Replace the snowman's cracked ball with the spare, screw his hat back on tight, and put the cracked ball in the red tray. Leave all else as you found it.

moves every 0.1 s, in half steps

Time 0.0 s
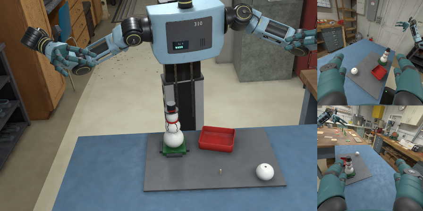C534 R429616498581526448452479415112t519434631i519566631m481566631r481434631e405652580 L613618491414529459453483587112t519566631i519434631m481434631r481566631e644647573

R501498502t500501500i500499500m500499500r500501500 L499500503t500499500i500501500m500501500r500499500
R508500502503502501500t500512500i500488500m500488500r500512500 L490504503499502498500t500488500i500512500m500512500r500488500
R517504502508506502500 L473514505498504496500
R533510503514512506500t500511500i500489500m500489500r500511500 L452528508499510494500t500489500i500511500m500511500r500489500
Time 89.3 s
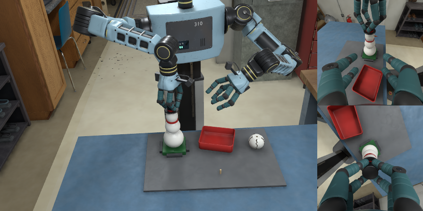C534 R503662495500600500439500421005t519490629i519511629m481510629r481490629e436590529 L543662500419557491489500599055t519536631i519464631m481464631r481536631e628662562

R499498503500632500500r500516492
R499498503500632500500e513480507
R499498503498632501500e504496503
R499498503498632501500
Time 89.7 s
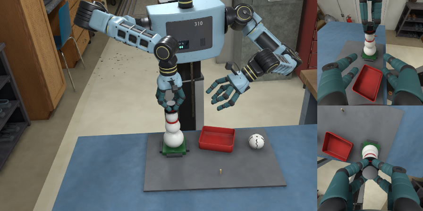C534 R503662495500600500401500489005t519490630i519511629m481510629r481490629e438586530 L543662500419557491489500599055t519536631i519464631m481464631r481536631e628662562

R499498503498632501500t499509496m501484492r501516492e501504497
R499498503500632500500e501502497
R499498503500632500500i501485493m501484492r501515493e500504496
R498498501500632500500e501502497
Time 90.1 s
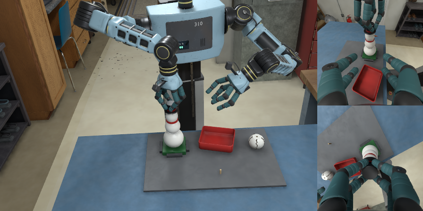C534 R503662495500600500423500563006t519490630i519511629m481510629r481490629e438586530 L543662500419557491489500599055t519536631i519464631m481464631r481536631e628662562

R499498503500634500500e504496500
R499498503500634500500e501504497
R499498503500632500500
R499498503500632500500e503504496
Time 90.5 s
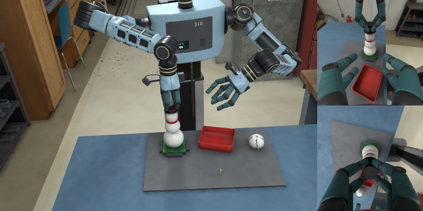C534 R503662495500600500492500600006t519490630i519511629m481510629r481490630e438586530 L543662500419557491489500599055t519536631i519464631m481464631r481536631e628662562

R499498503500632500500i501485493m501485492r501515492e504500498
R499498503500632500500e499510494
R499498503500632500500e503504496
R501498502500632500500i501485493m501485492r501515492
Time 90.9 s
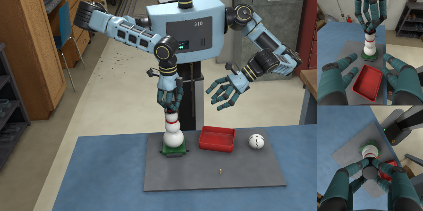C534 R503662495500600500566500575006t519490630i519511629m481510629r481490629e437586530 L543662500419557491489500599055t519536631i519464631m481464631r481536631e628662562

R501498502500632500500i501485493m501484492r501515492e504500498
R499498503500632500500i501485493m501484492r501516492
R499498503500610500500i501484493m501484492r501516492e503498501
R498498501500566500500i501484493m501484492r501516492
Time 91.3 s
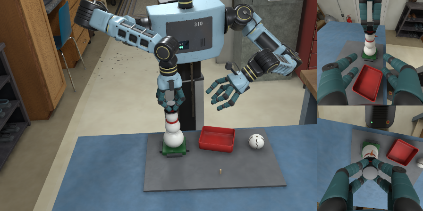C534 R503662495500600500600500507006t519490630i519511629m481510629r481490629e439585531 L543662500419557491489500599055t519536631i519464631m481464631r481536631e628662562

Ri501484493m501484492r501516492
Rt498507497i502487494m502487494r502513494
R499498503t498505498i502491496m502490496r502510496
Ri502491496m502490496r502510496
Rt500503499i501495498m501495498r501505498
Rt501500500i500499500m500499500r500501500
Rt500498500i500502500m500502500r500498500
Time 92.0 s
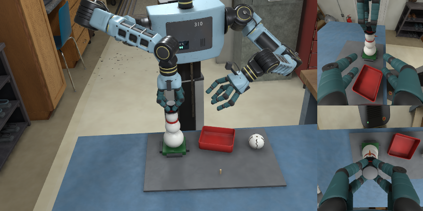C534 R503662495500600500600500496008t520489630i519513630m481511630r481489630e439585531 L543662500419557491489500599055t519536631i519464631m481464631r481536631e628663562

Rt500496500i500504500m500504500r500496500
R499498503t499492500i500508500m500508500r500491500
Rt499490500i500510500m500510500r500489500
Rt499492501i500510501m500509501r500490501
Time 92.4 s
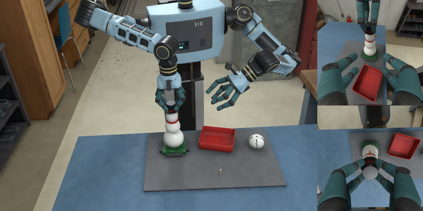C534 R503662495500600500600500496025t519480630i519521630m481519630r481480630e439585531 L543662500419557491489500599055t519536631i519464631m481464631r481536631e628663562

Rt500496501i500504501m500505501r500495501
R499498503500478500500i500500501r500499501
R499498503500434500500
R499500503500396500500t500501500e490522490
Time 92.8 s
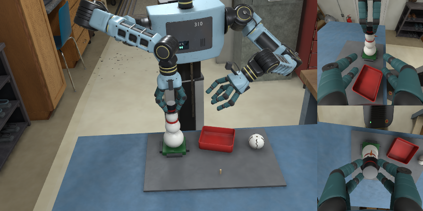C534 R503662495500600500598500518029t519477631i519523631m481523631r481478631e438585531 L543662500419557491489500599055t519536631i519464631m481464631r481536631e628663562

R498500501500374500500
R499500503500368500500e488528486
R501500502500368500500
R499500503500368500500
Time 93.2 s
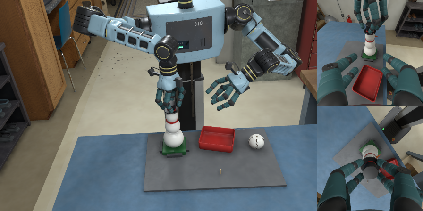C534 R503662495500600500556500583028t519478631i519522631m481523631r481478631e436590529 L543662500419557491489500599055t519536631i519464631m481464631r481536631e628662562

R499500503500368500500e493524490
R499498503500368500500
R501498502500368500500e493524492
R499500503500368500500
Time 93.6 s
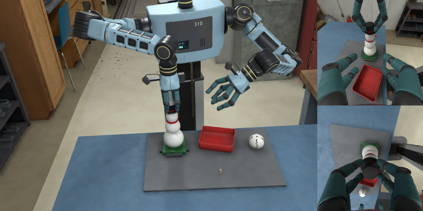C534 R503662495500600500480500598028t519478631i519522631m481523631r481478631e435593527 L543662500419557491489500599055t519536631i519464631m481464631r481536631e628662562

R501500502500368500500e499504498
R499500503500368500500
R499498503499366498500
R499498503499366498500e501496502
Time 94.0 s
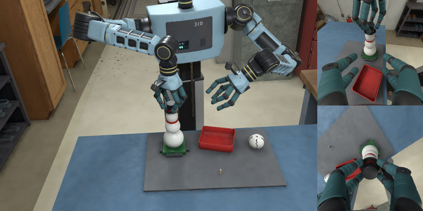C534 R503662495500600500415500553028t519478631i519522631m481523631r481478631e435594527 L543662500419557491489500599055t519536631i519464631m481464631r481536631e628662562

R499498503499368498500
R499498503498368501500
R499500503500368500500e504500498
R501500502500368500500
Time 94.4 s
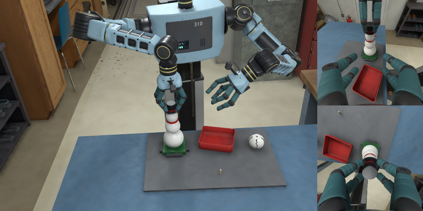C534 R503662495500600500403500476028t519478631i519522631m481523631r481478631e435594527 L543662500419557491489500599055t519536631i519464631m481464631r481536631e628662562

R501500502500368500500
R499498503500368500500e502500499
R499498503500368500500
R499498503500368500500
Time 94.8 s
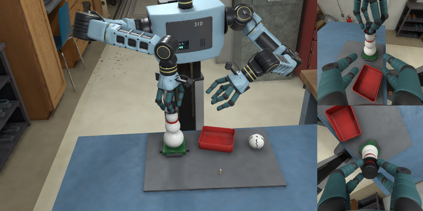C534 R503662495500600500450500413028t519478631i519522631m481523631r481478631e435594527 L543662500419557491489500599055t519536631i519464631m481464631r481536631e628662562

R499500503500368500500e502498499
R498500501500366500500
R499498503500366500500
R501500502500368500500
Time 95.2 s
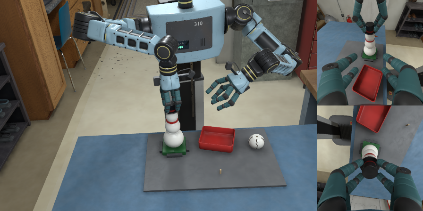C534 R503662495500600500528500404028t519478631i519522631m481523631r481478631e434594527 L543662500419557491489500599055t519536631i519464631m481464631r481536631e628662562

R501498502500368500500e502502499
R499498503500392500500
R499498503500434500500
hold
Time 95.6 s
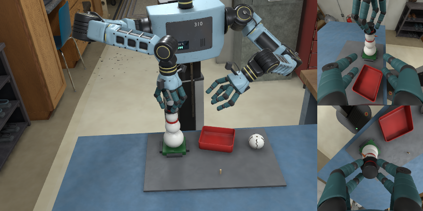C534 R503662495500600500576500435028t519478631i519522631m481523631r481478631e434595527 L543662500419557491489500599055t519536631i519464631m481464631r481536631e628663562

hold
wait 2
Rt500505500i500495500m500489500r500505500 Lt500504500i500495500m500496500r500504500
hold
Rt500505500i500495500m500495500r500505500 Li500496500m500496500
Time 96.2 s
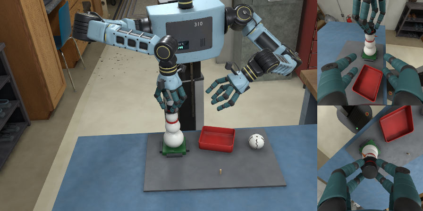C534 R503662495500600500577500436022t519481631i519519631m481516631r481481631e434595527 L543662500419557491489500599061t519538631i519462631m481462631r481538631e628663562

Rt500505500i500495500m500496500r500506500
Rt500505500i500495500r500505500
Rt500505498i500492497m500491497r500508497
Rt500513494i500479490m500478489r500520490
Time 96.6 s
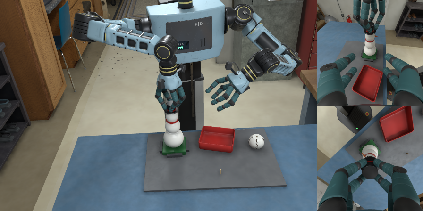C534 R503662495500600500577500436013t519486631i519515631m481513631r481487631e434595527 L543662500419557491489500599063t519539631i519460631m481460631r481540631e628663562

Rt500514493i500477488m500476487r500522488
R499498503500524500500t500511495i500481491m500481490r500518491 L506504503500496500500
R499498503500566500500t499511495m500483491 L518510504500490500500
R499498503500606500500m500484492 L534522504502480499500
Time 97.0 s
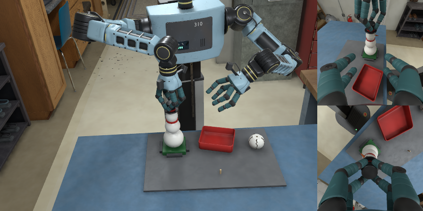C534 R503662495500600500567500426007t520488629i519511630m481507629r481491629e434594527 L544663500419557489486500599063t519540631i519460631m481460631r481540631e629663564

R502498504500626500500t499512495i500481491m500483491r500517492e511480503 L552532504501470497500
R500498504500632500500t499514494i500478489m500480489r500519490 L565544503501460497500
R499498503500632500500t499515493i500476487m500478487r500521488 L573550504501456497500
R499498503500632500500t499516492i500475486m500477486r500522487e512480505 L575554505501454497500
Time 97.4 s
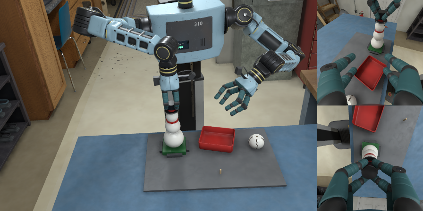C534 R503662495500600500496500400006t520489629i519511630m481506629r481492629e436590529 L554670500424558472465500594063t519540631i519460631m481460631r481540631e636662576

R499498503500632500500t499515493i500476487m500478487r500521488 L577552504501454497500
R501498502498634501500i500477487 L577552504501452497500
R499498503498634501500t498514494i500477488m500480488r500520489e508490502 L577554504501452497500
R499498503498634501500e504498500 L577554504501452497500e524472569
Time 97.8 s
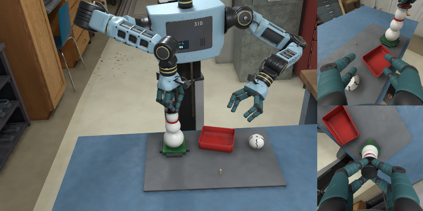C534 R503662495500600500425500434006t520489629i519511629m481506629r481492629e438586530 L568679500435560452440499580063t519540631i519460631m481460631r481540631e643657591

R499498503500632500500t498513494i500479489m500481489r500519490e501504497 L576554502501454497500
R498498501500632500500r500518490e502502499 L572550502501456497500
R498498501500632500500t498512495i500480490m500482490r500518491 L567546502501458497500
R499498503500634500500r500517491e501502497 L556540504501464497500
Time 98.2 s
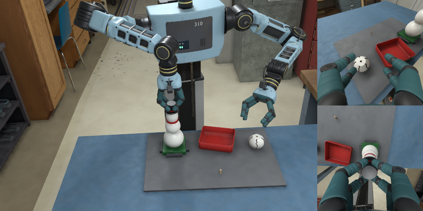C534 R503662495500600500400500509006t520489629i519511630m481506629r481492629e438586530 L582688500451561437421500561064t519540631i519460631m481460631r481540631e646653601

R501498502500634500500i500481490m500483490 L542530502501472497500
R499498503500634500500e498506496 L526518502501482497500
R498498501498632501500t499512495i500481491m500484491r500516492e502500499 L513508502
R498498501500632500500t499511495i500482491e499504498
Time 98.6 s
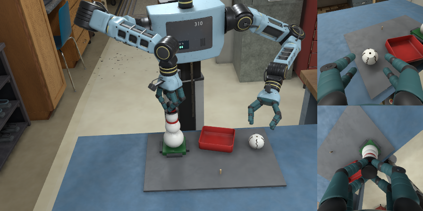C534 R503662495500600500438500578006t520489629i519511630m481506629r481492629e438586530 L588693500460561432414500551064t519540631i519460631m481460631r481540631e645653605

R499498503500632500500e502500499
R499500503500634500500r500515492e503496501
R499500503500634500500e501502497
R498498501500632500500e502500499
